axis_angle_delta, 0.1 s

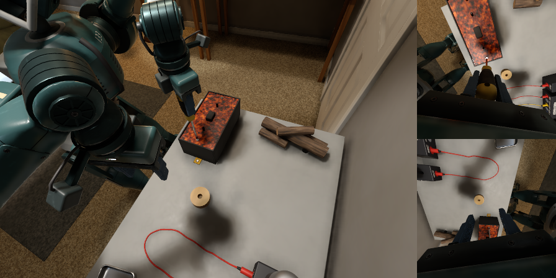R 403 -288 300, -1 6 -100, -100 -10 1, 55. L 409 -79 252, 0 0 -100, 72 -69 0, 32. Base. Camera 587 -409 628, -22 52 -82, 97 23 -11

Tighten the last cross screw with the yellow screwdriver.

right position: 0.0 0.0 0.0
left position: 0.1 -0.1 -0.3; rotation: 0.00 0.00 1.00 18.5; gripper: 0.0
base: 0.0 0.0 0.0
